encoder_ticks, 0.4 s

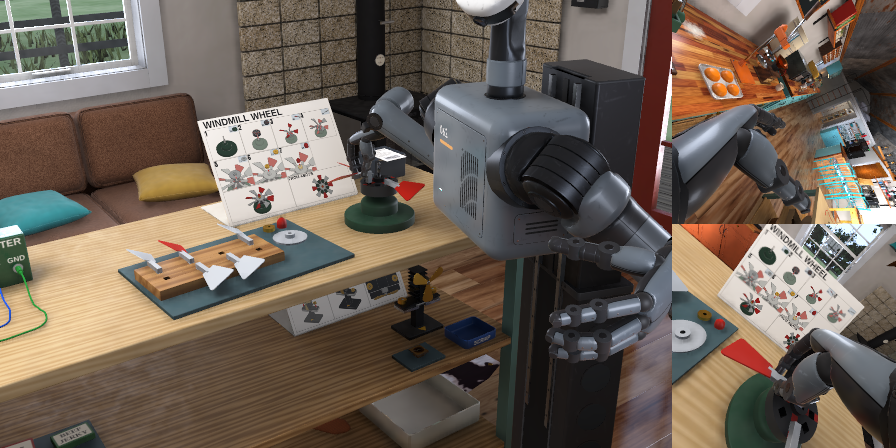R joints -37 12 63 134 31 -84 21, 126 -647 153, 3 -2 -100, 41 -91 3, 6, tips 17 35 123, 25 58 125, 6 58 124, -14 43 57. L joints -44 17 83 124 -70 65 -117, 235 530 408, 89 -45 -1, -42 -84 34, 96, tips 17 13 122, 29 -106 124, 6 -107 125, -18 -107 121. Torso joints 679. Base. Camera 623 1163 772, -21 -90 -38, -97 24 -3
1630,2189,2766,3568,2405,1094,2292,6,17,35,123,25,58,125,6,58,124,-14,43,57,1551,2239,2987,3461,1246,2782,717,96,17,13,122,29,-106,124,6,-107,125,-18,-107,121,679,0,0,2048

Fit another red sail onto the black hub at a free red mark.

1632,2181,2757,3562,2397,1107,2286,0,19,55,115,23,48,120,6,47,119,-13,43,56,1551,2239,2987,3460,1246,2782,717,96,17,13,122,29,-106,124,6,-107,125,-18,-107,121,679,0,0,2048
